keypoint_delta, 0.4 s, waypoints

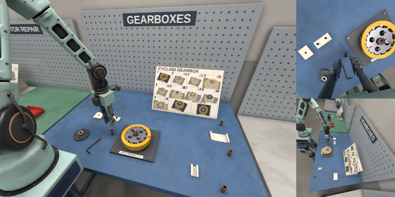R -221 481 537, 0 100 0, 83 0 -56, 32. Base. Camera 584, -2 54 84, 100 3 0

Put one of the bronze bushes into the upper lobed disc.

R500557499500499501500500501 B500500500
